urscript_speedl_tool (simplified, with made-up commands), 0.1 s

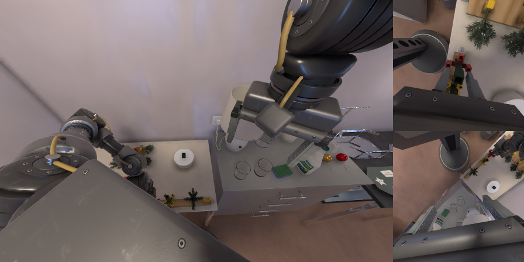R 129 218 155, 0 100 0, -88 0 48, 110. L -238 742 201, 0 100 0, -5 0 100, 37. Base. Camera 868, 0 74 67, 100 0 0

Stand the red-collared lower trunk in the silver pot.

right: speedl(in_tool([0.000, 0.000, 0.000, 0.00, 0.00, 0.00]), a=5)
right: rq_move(0)
left: speedl(in_tool([-0.007, 0.001, -0.002, 0.00, 0.00, 0.00]), a=5)
left: rq_move(202)
set_base([0.000, 0.000, 0.00])
